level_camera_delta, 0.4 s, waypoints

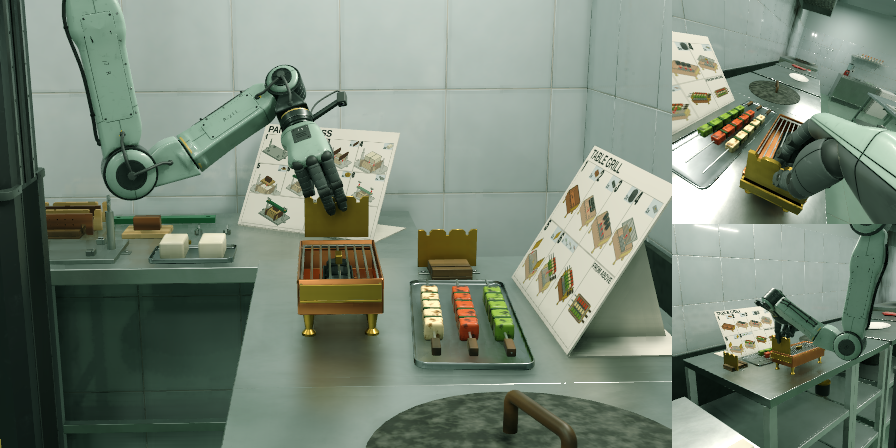R -4 359 1708, 33 94 -5, 1 -6 -100, 1, tips 20 46 149, 31 66 150, 8 66 150, -14 52 68. Base. Camera 529, 0 23 97, 100 1 0

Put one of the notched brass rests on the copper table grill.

R500507498500500500499t502519493i498491497m499491495r500499500 B500500500
